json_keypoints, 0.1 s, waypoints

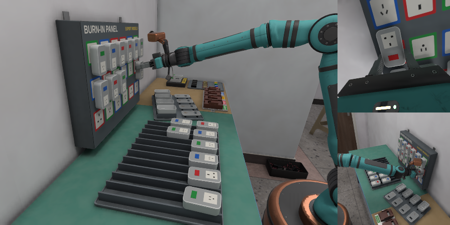R 793 -626 239, 88 -40 -26, 42 91 1, 53. Camera 927 426 437, -25 -89 -39, -97 25 4
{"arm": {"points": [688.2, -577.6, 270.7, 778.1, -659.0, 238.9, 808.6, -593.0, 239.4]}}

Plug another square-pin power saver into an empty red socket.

{"arm": {"points": [691.2, -578.3, 269.1, 779.1, -665.5, 237.7, 815.0, -585.5, 238.2]}}
